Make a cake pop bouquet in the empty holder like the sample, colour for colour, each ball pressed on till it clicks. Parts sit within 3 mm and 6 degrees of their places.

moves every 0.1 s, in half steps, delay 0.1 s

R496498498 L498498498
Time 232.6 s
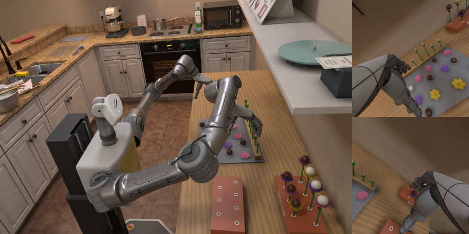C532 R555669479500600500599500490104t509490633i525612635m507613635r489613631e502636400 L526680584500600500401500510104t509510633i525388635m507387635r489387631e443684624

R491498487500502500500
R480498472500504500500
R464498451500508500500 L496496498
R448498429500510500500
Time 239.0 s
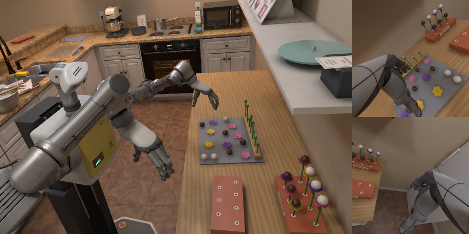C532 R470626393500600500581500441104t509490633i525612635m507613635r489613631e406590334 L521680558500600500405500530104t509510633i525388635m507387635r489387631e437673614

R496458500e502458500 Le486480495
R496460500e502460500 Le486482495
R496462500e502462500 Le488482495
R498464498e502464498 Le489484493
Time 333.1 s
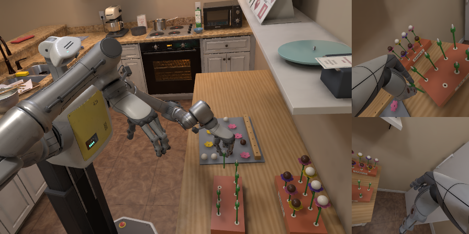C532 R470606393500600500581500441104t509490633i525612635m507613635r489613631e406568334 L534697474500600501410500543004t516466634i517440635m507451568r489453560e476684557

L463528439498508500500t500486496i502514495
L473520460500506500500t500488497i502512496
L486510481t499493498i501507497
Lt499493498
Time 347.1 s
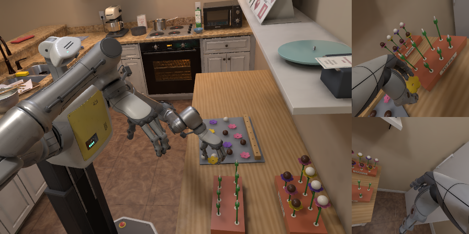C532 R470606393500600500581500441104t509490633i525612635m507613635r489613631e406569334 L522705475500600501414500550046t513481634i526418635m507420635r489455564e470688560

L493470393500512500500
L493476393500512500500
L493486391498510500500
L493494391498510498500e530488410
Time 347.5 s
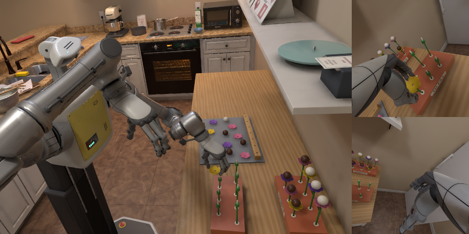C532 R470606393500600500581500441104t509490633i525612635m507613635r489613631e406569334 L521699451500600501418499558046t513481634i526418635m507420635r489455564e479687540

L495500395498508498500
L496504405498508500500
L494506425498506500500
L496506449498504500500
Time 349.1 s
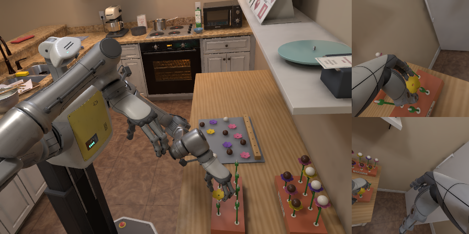C532 R470606393500600500581500441104t509490633i525612635m507613635r489613631e406569334 L521701425500600500423500564046t513481634i526418635m507420635r489455564e483685521

L496512502
L494526501
L494532501
L496532504
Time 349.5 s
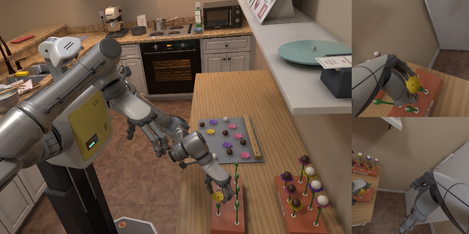C532 R470606393500600500581500441104t509490633i525612635m507613635r489613631e406569334 L520704425500600500423500564046t513481634i526418635m507420635r489455564e482686521

L496526504
L498520502
L500516498
L503512494
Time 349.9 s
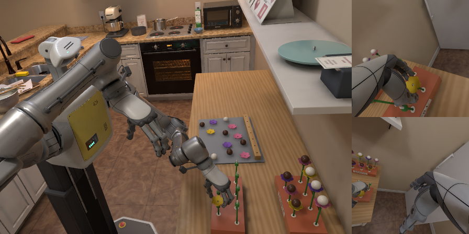C532 R470606393500600500581500441104t509490633i525612635m507613635r489613631e406569334 L520710425500600500423500564046t513481634i526418635m507420635r489455564e480688522

L503510492
L503508492
Lt500495500
Lt500495500
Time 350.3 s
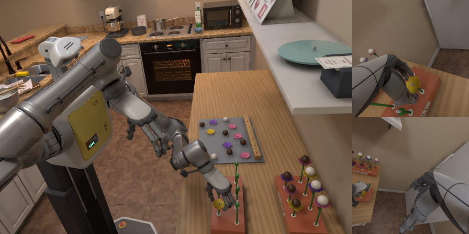C532 R470606393500600500581500441104t509490633i525612635m507613635r489613631e406569334 L521713423500600500423500564046t513481634i526418635m507420635r489455564e479689521

Lt500494500
Lt500494499
Lt500496500i500502500
L500500502t500499500i500501500m500501500
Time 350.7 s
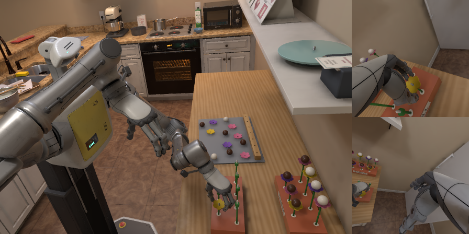C532 R470606393500600500581500441104t509490633i525612635m507613635r489613631e406569334 L521713423500600500423500564046t513481634i526418635m507420635r489455564e479689520

Lt500501500i500499500m500499500
L498500502
L498496502t500501500i500499500m500498500
L498480504t500501500i500499500
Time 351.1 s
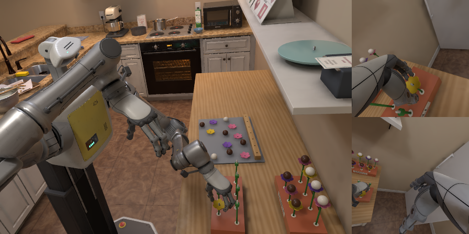C532 R470606393500600500581500441104t509490633i525612635m507613635r489613631e406569334 L521713423500600500423500564048t513483634i526417636m507419635r489455564e479689520

L500462504t500503500i500497500m500497500
L499456508t499504500i500495500m500494500r500501502
L497456516t500503500r500501505e518482506
L494464542500498500500t500501500r500501506e512490529
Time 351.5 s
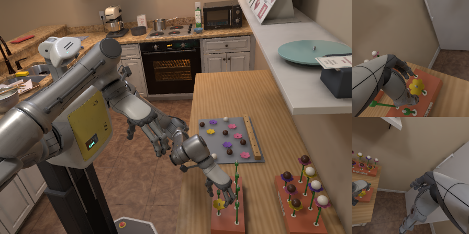C532 R470606392500600500581500441104t509490633i525612635m507613635r489613631e406569334 L521704424500600500423500564057t513486634i526413636m507413635r489456566e482686521

L492472568500494500500e502500550
L490482589500494500500r500500503
L489486601500494500500
L490490610500494500500
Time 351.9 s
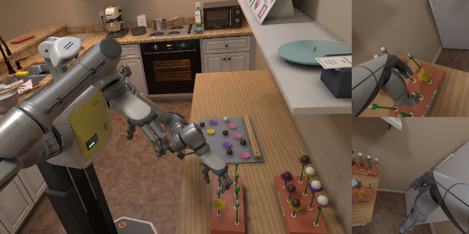C532 R470606393500600500581500441104t509490633i525612635m507613635r489613631e406569334 L519700441501600499420501560058t513486634i526412636m507412635r489456571e480687535

L490494612502492500500
L488494613502492502500
L488494613502492502500
L494496614502492500500
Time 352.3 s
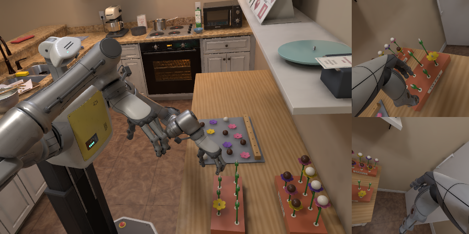C532 R470606393500600500581500441104t509490633i525612635m507613635r489613631e406569334 L516699465500600500417501556058t513486634i526412636m507412635r489456571e473688555

L500500612500490500500
L506502613500490502500
L514504612502490500500e458472593
L525508609502490500500
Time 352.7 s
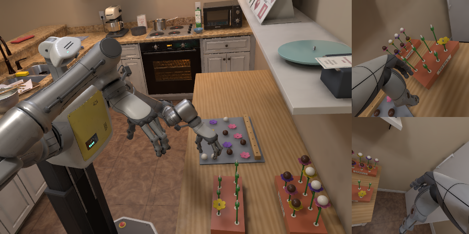C532 R470606393500600500581500441104t509490633i525612635m507613635r489613631e406569334 L518699489500600500413501550058t513486634i526412636m507412635r489456571e462685576

L533510605502490500500
L541514602500490500500
L550516599500490500500
L552518595502490500500
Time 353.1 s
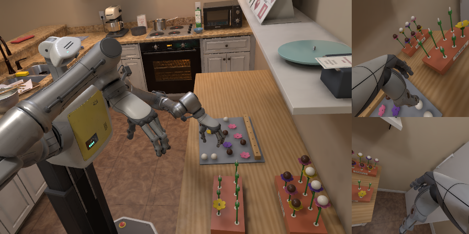C532 R470606393500600500581500441104t509490633i525612635m507613635r489613631e406569334 L526702511500600499410500544058t513486634i526412636m507412635r489456571e453678591

L554518593502490498500
L556518593500490498500
L554516593500490498500
L554518595500490498500
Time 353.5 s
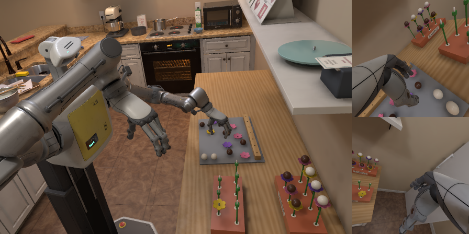C532 R470606393500600500581500441104t509490633i525612635m507613635r489613631e406569334 L537706529500600500407500538058t513486634i526412636m507412635r489456571e449674596

L554518593500490498500
L552520593502490500500
L552520595502492500500
L548524595500492498500
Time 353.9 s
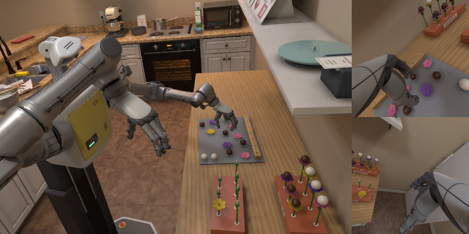C532 R470606393500600500581500441104t509490633i525612635m507613635r489613631e406569334 L550711553499600500405499531058t513486634i526412636m507412635r489456571e448668601

L544526594502492498500
L540532594502492498500
L538536594502492498500
L532538591502494498500
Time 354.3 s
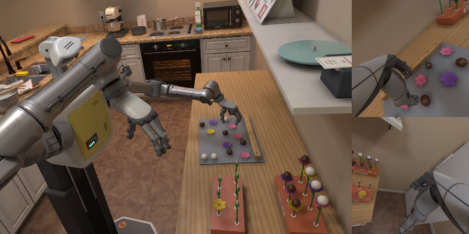C532 R470606393500600500581500441104t509490633i525612635m507613635r489613631e406569334 L559719574500600500403500525058t513486634i526412636m507412635r489456571e450666601

L527536583500494498500
L517530564
L508522543
L504510520
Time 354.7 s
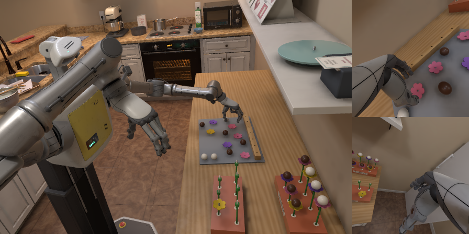C532 R470606393500600500581500441104t509490633i525612635m507613635r489613631e406569334 L564725589500600499403500523058t513486634i526412636m507412635r489456571e452666600

L500502504502498500500
hold
hold
hold
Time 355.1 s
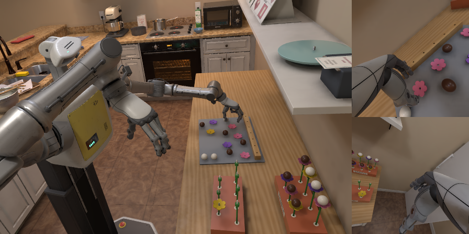C532 R470606393500600500581500441104t509490633i525612635m507613635r489613631e406569334 L564726589500600500402500522058t513486634i526412636m507412635r489456571e453666600

hold
L496496496
hold
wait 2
L498512498
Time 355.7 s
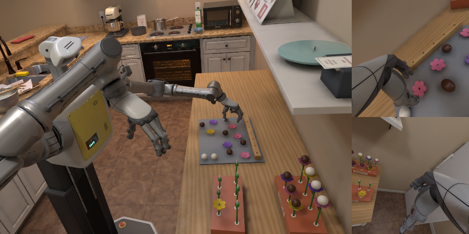C532 R470606393500600500581500441104t509490633i525612635m507613635r489613631e406569334 L564726589500600500402500522058t513486634i526412636m507412635r489456571e452666600

L498528496500502500500
L498534496
L498534498
L498532498
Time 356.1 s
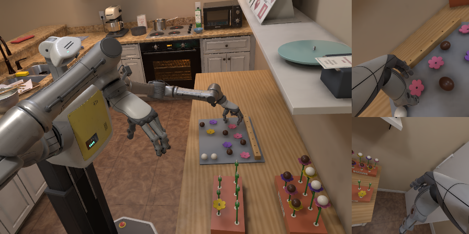C532 R470606393500600500581500441104t509490633i525612635m507613635r489613631e406569334 L564732589500600500403500523058t513486634i526412636m507412635r489456571e453669598

L498526498
L498512500
hold
hold
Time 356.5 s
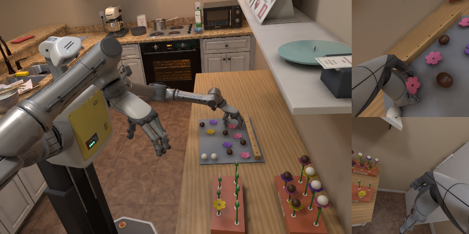C532 R470606393500600500581500441104t509490633i525612635m507613635r489613631e406569334 L564737588500600500403500523058t513486634i526412636m507412635r489456571e454671596

Lt501496500i500504500m500503500
Lt501495500i500505500m500505500
Li500505500m500505500
Lt501496500i500505500m500505500
Lt501496500i500505500m500505500
